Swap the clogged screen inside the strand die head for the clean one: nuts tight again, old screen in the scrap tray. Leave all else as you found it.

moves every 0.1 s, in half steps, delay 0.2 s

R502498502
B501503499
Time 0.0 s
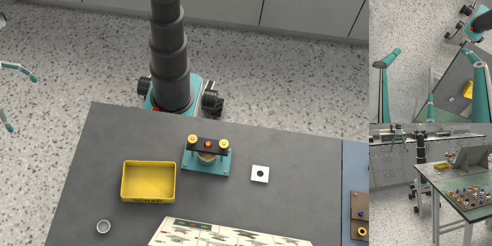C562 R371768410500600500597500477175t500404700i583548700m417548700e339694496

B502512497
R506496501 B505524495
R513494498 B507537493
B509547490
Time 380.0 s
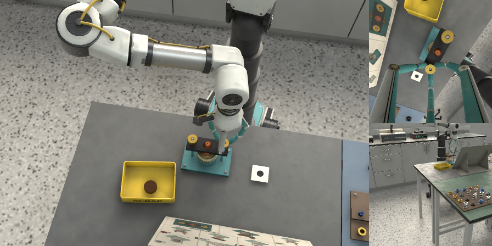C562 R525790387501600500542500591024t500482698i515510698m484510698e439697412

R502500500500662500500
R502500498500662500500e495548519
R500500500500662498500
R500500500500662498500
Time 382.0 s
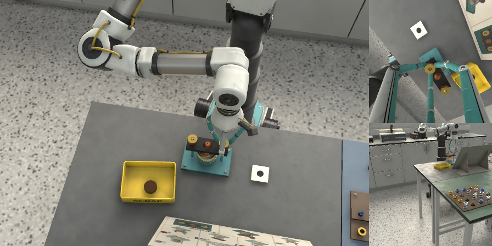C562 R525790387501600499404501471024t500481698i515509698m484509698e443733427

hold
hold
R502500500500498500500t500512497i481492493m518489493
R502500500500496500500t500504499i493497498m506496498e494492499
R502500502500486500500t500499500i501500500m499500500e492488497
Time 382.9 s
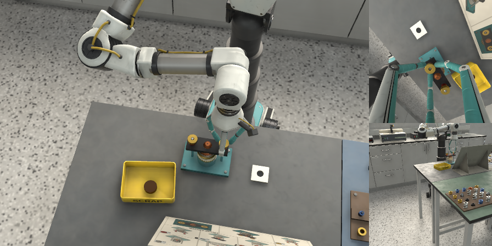C562 R525790387501600500407501463028t500479699i517510699m482510698e442731426

R504496501500342502500t500498500i503501500
R504496501498338500500i503501500
R502498500500336500500t500499500i503501500m498501500
R502498502500334500500m498501501
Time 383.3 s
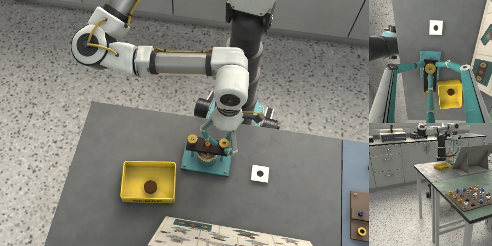C562 R525790387500600499456500410034t500476699i519512699m480512698e440722421

R502498502500334500500t500498500i502501500m498501501e488440478
R504498503500334500500t500499501i501501501m498501501
R502496500500334500500
R502496502500334502500
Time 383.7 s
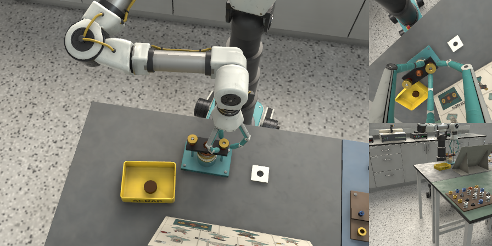C562 R525790387500600500543499410038t500474699i522513699m478513699e438713418

R502496500500334502500e495442481
R504498501500334500500
R504498503500334500500
R502498502500334500500
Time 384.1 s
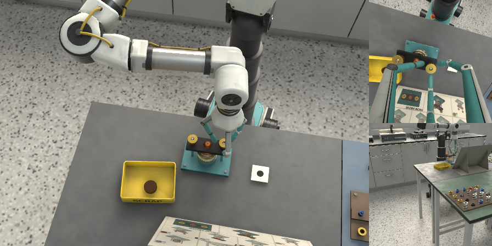C562 R525790387500600500597500477040t500474700i522514700m478513699e438705414

R502498502498334500500e503446484
R502498500498336500500
R502498500498336502500
R502496500498334502500
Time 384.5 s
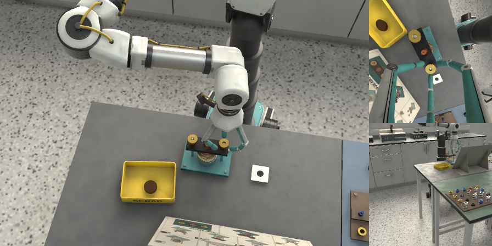C562 R525790387501600500578500562040t500474700i522514700m477513699e439696412

R504496503500334502500
R504496503500334500500
R504498503500334500500t500502500i498498500m502499500
R502498500500334500500t500506498i494496498m506496498e508446489
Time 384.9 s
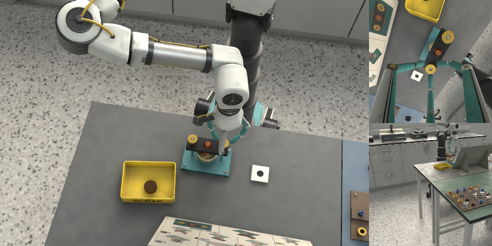C562 R525790387500600499501501600040t500474700i522514700m477513699e440689409

R502498500498342502500t500503500i498498500m501499500
R502498502500382502500t500505500i496498500m503498500
R502498502500428500500i497499501m502499501
R502498502500464500500t500505500i496498500
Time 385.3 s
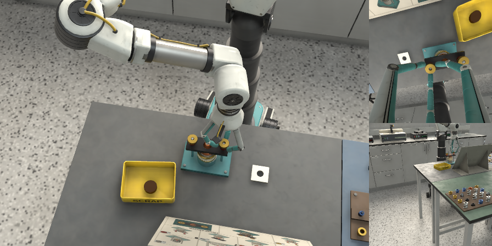C562 R525790387501600499424501564031t500478699i519511699m481511699e443681407

R502498502500490500500t500500499i496497500m503498501
R502498502500540500500t500502499i498498499m501499499
R504498503500592500500t500510497i489493496m511494496
R504498501500632500500t500519495i479489492m520489492
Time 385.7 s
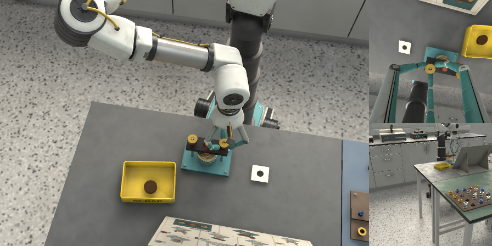C562 R525790387500600500412501547028t500479700i516510700m482510700e443681407

R502498500500652500500t500522492i472486488m524485490
R502498500500660500500
R502498502500662500500t500514496i480491493m516489494
R502498502500664500500t500515495i478489491m519488492
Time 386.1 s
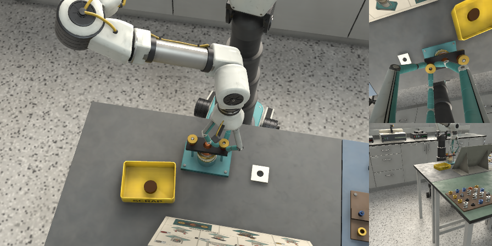C562 R525790387501600500460501592024t500482699i516509699m484510699e441687409

R502498502500664500500t500517494i475488490m521486491e485544518
R502498502500664498500t500520493i473486488m524485489
R502498502500664498500
R504498503500664500500t500516495i477488491m521488492
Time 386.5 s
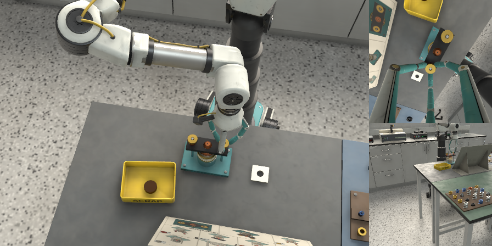C562 R525790387500600499546500589024t500482699i516509699m484509699e439695411

R504498503502664500500t500518494i474487489m523486490e495548517
R504498501502664500500t500516495i477488491m521487492
R502498500500664498500t500518494i474487489m524486490
R502498500500664500500t500516495i477489491m521488492
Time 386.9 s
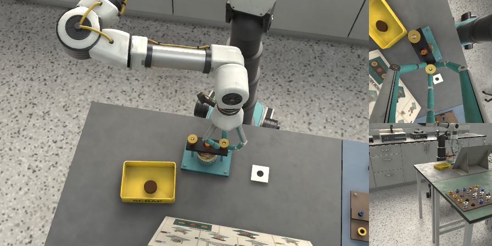C562 R525790387500600500598500521024t500482699i516509699m484509699e438703414

R502498500500664500500t500514496i479490492m518489493e496550522
R504498501500664500500t500513496i480491492m517489493
R502498500500664500500t500514496i479490492m518489493
R502498500500664500500t500513496i480491493m517490494
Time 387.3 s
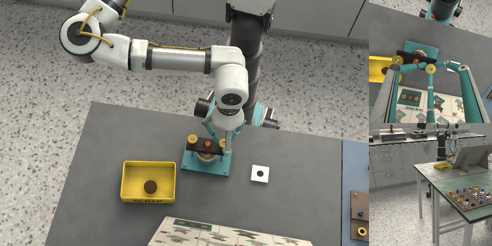C562 R525790387501600500578499437024t500482699i516510699m484510699e438711417

R502498500500664500500e504552525
R502498500500664500500
R502498500500664500500i479491492
R502498500500664498500e509556530
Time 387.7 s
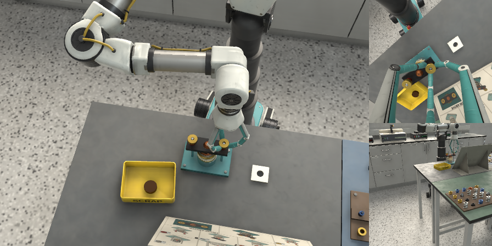C562 R525790387500600500501500400024t500482699i516510699m484510699e440720420

R502498500500664500500t500515495i477490491m520488492
R502498502500664500500t500514496i478490492m519489493
R502498502500656500500t500516495i476489490m521488491e517556529
R502498502500616500500t500518494i473488489m524486490
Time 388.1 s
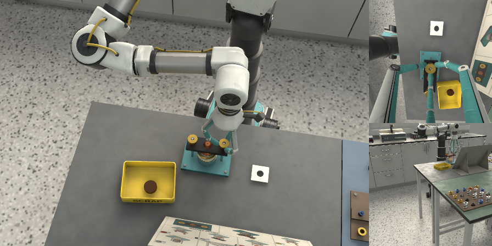C562 R525790387501600500423500436024t500482699i516510699m484510699e442729425

Rt500516495i476489490m521487491
Rt500513496i479491492m517490493
hold
R502498502
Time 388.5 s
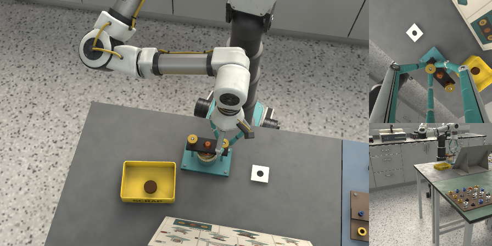C562 R525790387501600500400501490024t500482699i516510699m484509699e444734427

hold
Rt500510497i483493494m514492495
Rt500504499i494498498m505497498
R502498502500492500500t500499500i501500500m499500500
R502498502500464500500t500499500i501501500m499501500
R502498502500430500500t500498500i501501500m498501500
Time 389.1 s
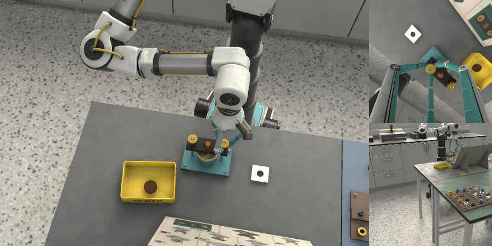C562 R525790387501600499400501492026t500481699i517510700m483510699e444734427

R502498500500390500500t500498500i501501500
R502498500500362500500t500495500i505502500m496502500e478444476
R502498500498346502500
R502498500498338502500
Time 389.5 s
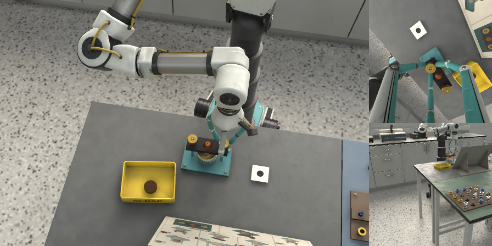C562 R525790387501600500411500455031t500478699i519512700m481511699e442729425

R502498500500336500500m498501501
R504498501500336500500e484438475
R504498501500336500500
R502498502500334500500t500499500
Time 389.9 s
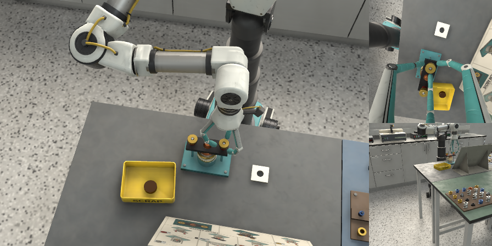C562 R525790387500600499477499403039t500474699i523513700m478513699e439720421

R502498502500334502500
R502498502500334502500
R502498502500334502500e496440479
R504498501500334500500
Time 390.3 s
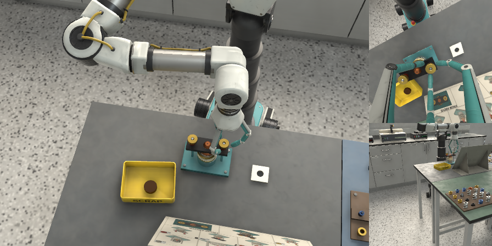C562 R525790387500600499561499421040t500474699i523513700m477513700e438711417

R504498501500334500500
R504498501500334500500
R502498500500334500500
R502498500500334502500e501444484
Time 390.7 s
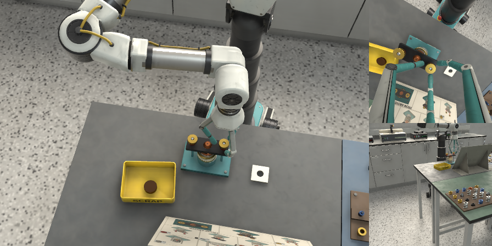C562 R525790387501600500600499499040t500474699i523513700m477513700e438702414

R502498502498334502500
R502498502498336500500
R502498502500336500500
R502498500500334502500
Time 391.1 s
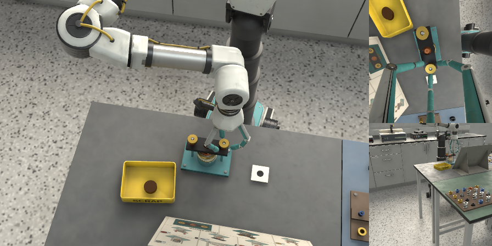C562 R525790387500600499563500578040t500474699i523513700m477513700e439694411

R502498500500334502500
R502498500500334500500t500502501i498499500m502499500
R502498500498334500500t500503500i495497499m505497499e510450490
R502498500498342500500t500509497i488493496m513493496
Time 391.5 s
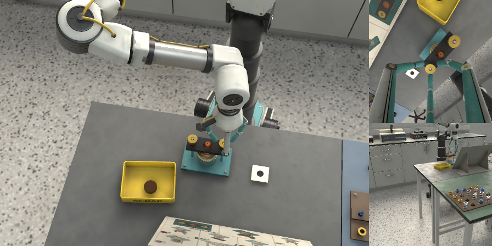C562 R525790387500600500479500598040t500474699i523513700m477513700e441687409

R504498503500382500500t500504500i497498500m504498500
R502498502500426500500t500503501i502501501m499501501
R502496500500464500500t500501500i497497499m504499499
R502498502500490500500t500509497i486492495m514492495
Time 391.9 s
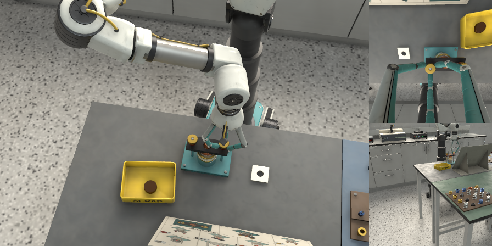C562 R525790387501600500416501555028t500479699i518511699m482509699e443681407

R502498502500540500500t500512495i482490493m518490493
R504498503500592500500i485491495m516491494
R504498501500632500500i484492495
R502498500500652500500m515489495
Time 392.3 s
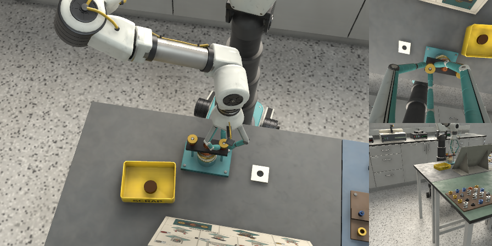C562 R525790387501600500417501555025t500481698i516508698m484510698e442682407

R502498500500660500500i483493494m514489494
R502498500500664500500t500512497i482492494m516488494e485546516
R502498500500664500500t500514495i480490492m519487492
R502498500500664500500t500516495i478488491m522485491
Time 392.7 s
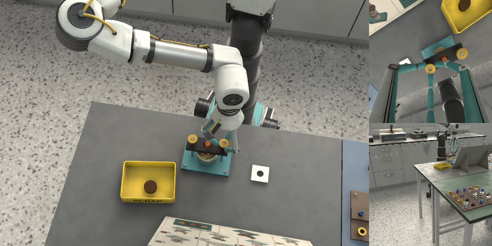C562 R525790387501600500482501598025t500481698i516509698m484510699e440689409

R502498500500664500500i477488491m522485490
R502498500500664500500e491546517
R502498500500664500500m522484490
R502498500500664500500
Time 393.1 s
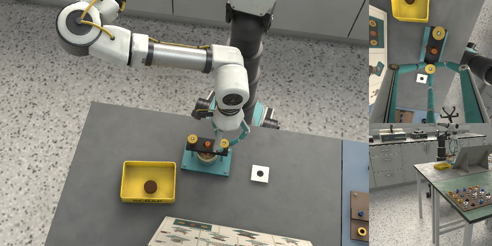C562 R525790387500600500565500576024t500481698i515509698m484510699e439697412

R502498500500664498500
R502498500500664498500e494548521
R502498500500664500500
R502498500502664500500
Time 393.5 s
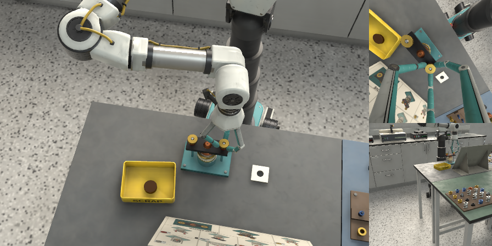C562 R525790387501600499600499498024t500481698i516509698m484509699e438705415

R502498500502664500500
R502498502500664500500
R502498502500664500500e502552525
R502498502500664500500
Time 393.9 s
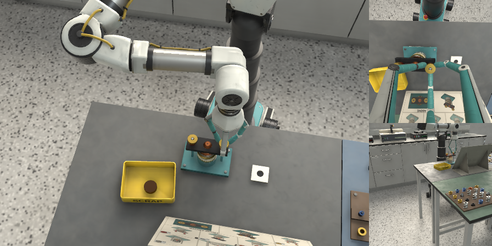C562 R525790387501600500562500421024t500481698i516509698m484509699e439713418

R502498502500664500500
R502498502500664500500e507554528
R502498502500664500500
R502498502500664500500t500515495i477488490m521483490
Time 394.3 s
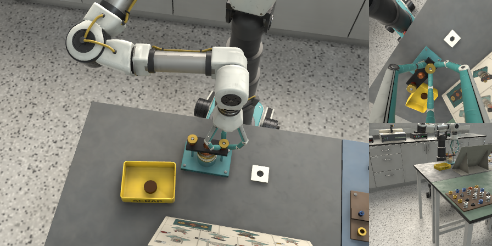C562 R525790387500600500478500402024t500481698i516509698m484509699e440722422

R502498502500664500500e515560531
R502498502500656500500
R504498503500614500500
R504498503500566500500
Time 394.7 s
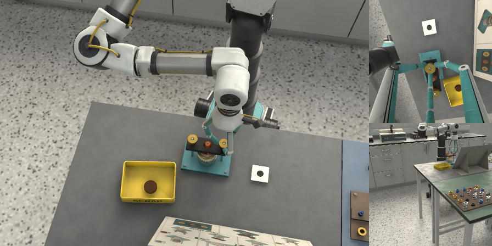C562 R525790387500600500411500455024t500481698i515508698m484509698e443731426

hold
R504498503500510500500
hold
hold
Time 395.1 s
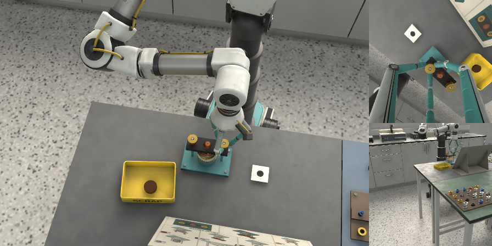C562 R525791387500600500400500493024t500481698i515508698m484508698e444735428

hold
R504498503500498500500t500512496i483491493m516488493
R504498503500492500500t500504499i494497498m506496498
R504498503500462500500t500499500i501500500m499500500
R504498503500428500500t500499500i501500500m499501500e482466487
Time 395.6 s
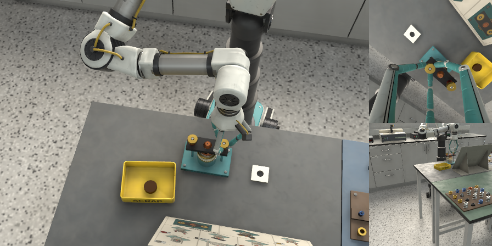C562 R525791387500600500400500493024t500481698i516508698m484509698e444735428

R504498503500390500500t500498500i501500500m499501500
R502498500500362500500t500498500i501500500m498501500
R502498500500346500500t500497500i501500500m498501500
R502496500500338500500t500499500e478436474
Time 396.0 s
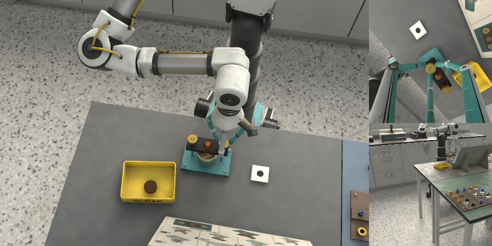C562 R525790387500600500411500455029t500479698i518510699m482510699e442729425

R502496500498336500500
R502496500498334500500i502501500m499501500
R502498502500334500500t500499500i503502500m498502500
R502498502500334502500t500498501e488440478
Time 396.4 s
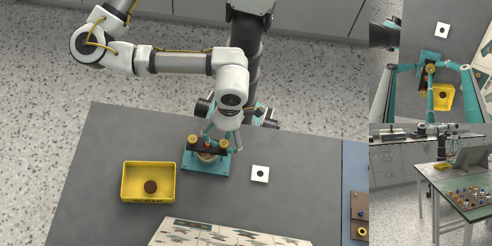C562 R525790387501600499477500403032t500477698i519510699m480511699e439720421

R502498502500334502500t500497502i502502501m498502501
R502498500500334500500t500498501
R502498500500334500500
R502498502500336500500e497444481
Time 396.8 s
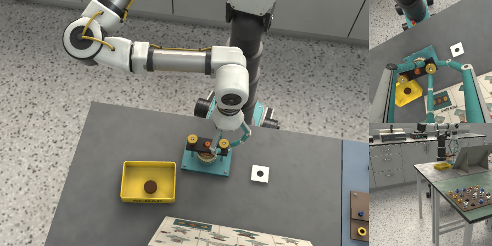C562 R525790387500600499562499421039t500474700i522513699m478513699e438711417

R504498501500336500500
R504498501500334502500
R504498501498334502500
R502498502498334502500
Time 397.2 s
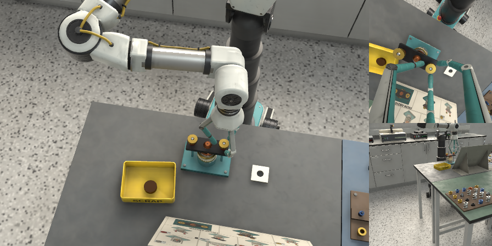C562 R525790387501600500600499498040t500474699i523513700m477513700e438702414

R502496502500334500500e502446486
R502496502500334500500
R502496500500334500500
R502498500500334502500
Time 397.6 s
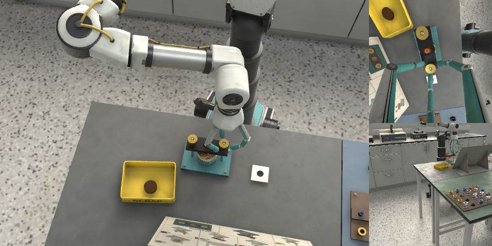C562 R525790387500600500563500577040t500474699i523513700m477513700e439694411

R502498500498334502500
R502498502498334500500t500502500i498499500m502499500e508448489
R502498502500334500500t500505499i494496498m507496498
R502498500500342500500t500501500i498499500m502499500
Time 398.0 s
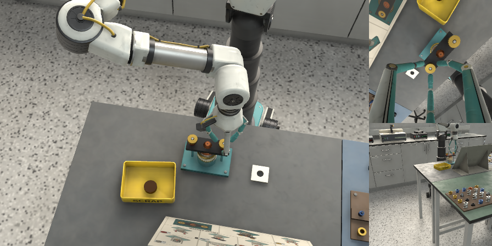C562 R525790387500600499479501598040t500474699i522513700m477513700e441687409

R502498500500382502500t500504500i496498500m504498500
R502498500500428500500t500503501i498499501m503498501
R502498500500464500500i497498500
R504498503500490500500t500500501i496498500m500499500
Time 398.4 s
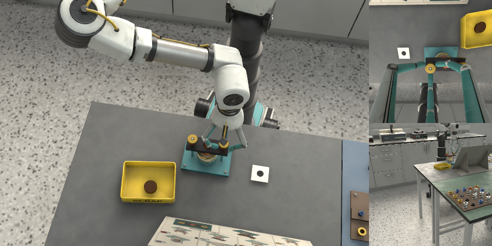C562 R525790387500600500416500555030t500478699i518511699m482511699e443680407

R502498502500540500500t500505498i495497498m506497498
R504498503500592500500t500513496i486491495m516492494
R504500503500634500500t500516495i482489493m520489493
R502498500500652500500i481490493m517489493
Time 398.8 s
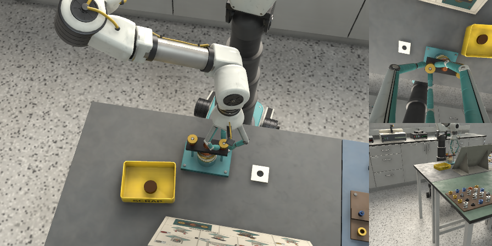C562 R525790387501600500417501555027t500480699i517509699m483510700e443682407

R502498500500660500500
R502498500500662500500t500515495i480490492m517488493e483540515
R502498500500664500500t500514495i481491493m516489493
R502498502500664500500t500516494i479489491m519487492
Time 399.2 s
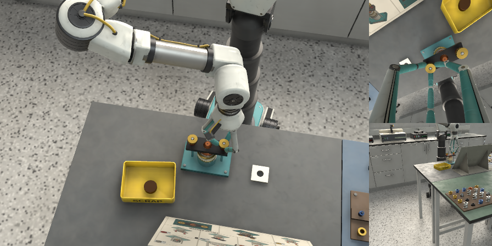C562 R525790387501600500482500598024t500481699i516509699m485510699e440689409

R502498502502664500500t500518494i476487491m521485491
R502498502502664500500t500519493i474486489m524484489
R502498502500664500500
R502498502500664500500t500516494i479488491m521487491
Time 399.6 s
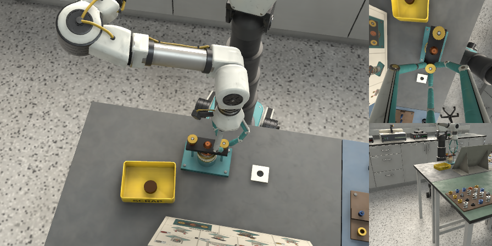C562 R525790387501600500565500576024t500481699i516509699m484509699e439696411

R502498502500664500500t500518494i476486490m524485490e490546521
R502498502500664500500t500519493i475485489m525485489
R502498502500664500500t500519494
R502498502500664500500m525484489
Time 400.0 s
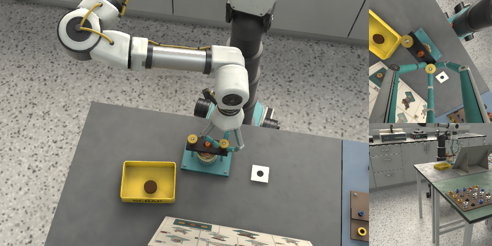C562 R525790387501600500600499498024t500482698i515510699m484509699e438704414

R502498502500664500500t500516495i479487491m521486491
R502498500500664500500t500518494i476486490m523485490e500550522
R502498500500664498500t500519494i475485489m524484489
R502498500500664498500t500517495i477487491m522485491
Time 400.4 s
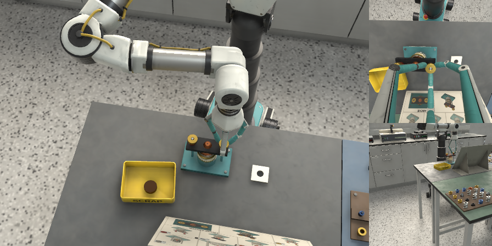C562 R525790387500600499562499421024t500482698i516510699m485510699e439713418

R502498502500664498500t500515496i479488492m519487492
R502498502502664500500t500517495i477487491m522486491e508554526
R502498502502664500500t500513496i482490493m517489493
R504498501502664500500
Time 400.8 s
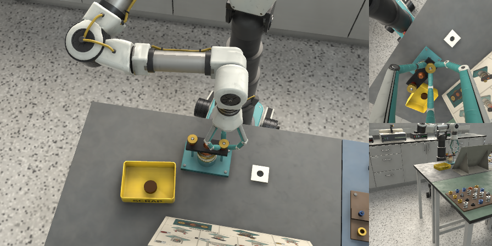C562 R525790387501600499478500402024t500482699i516510699m485509699e440722422

R504498503500664500500t500515495i479489491m519487492
R504498503500656500500t500517494i476487490m521485491e519556530
R504498503500614500500t500519493i474486488m524484489
R502498500500568500500
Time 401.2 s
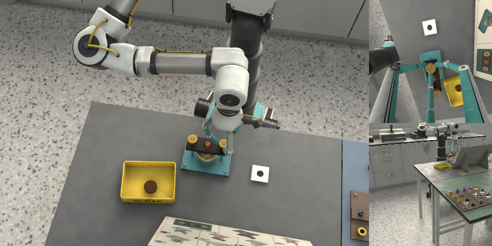C562 R525790387501600500411501455024t500481699i516509699m485509699e443731426

Rt500519494
Rt500513497i482490493m516488494
hold
Rt500513496
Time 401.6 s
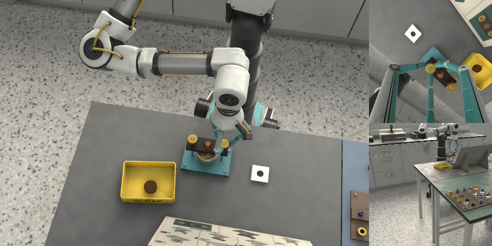C562 R525790387501600500400501493024t500481699i516509699m485509699e444734427

Rt500510497i486493495m513492495
R504498503500498500500t500504499i495497499m504497499
R504498503500492500500t500499500i501500500m500501500
R504498503500462502500t500499500i501501500m499501500
